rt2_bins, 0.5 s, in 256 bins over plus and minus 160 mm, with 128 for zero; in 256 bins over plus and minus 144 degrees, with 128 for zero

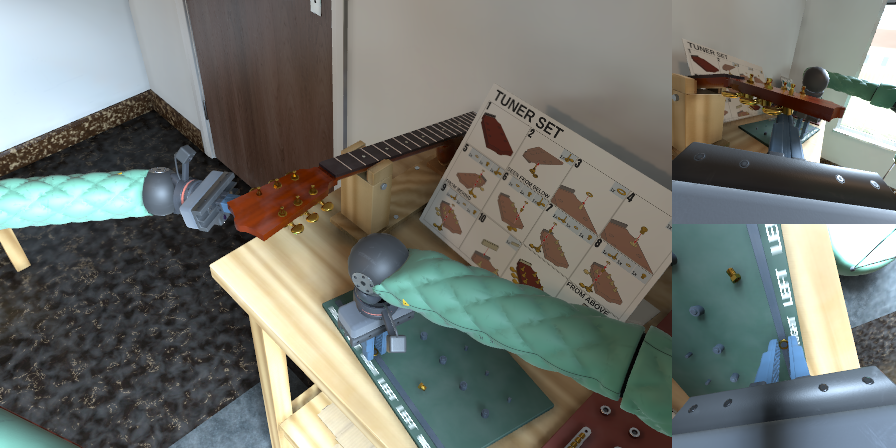R 613 -80 845, 0 0 -100, -83 56 0, 14. L 699 186 973, 6 -98 17, -100 -6 0, 0. Base. Camera 73 -295 1719, 62 33 -71, 46 -89 -1

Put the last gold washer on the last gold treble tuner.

0 140 167 196 128 128 128 228 128 128 128 128 128 128 255 128 128 128
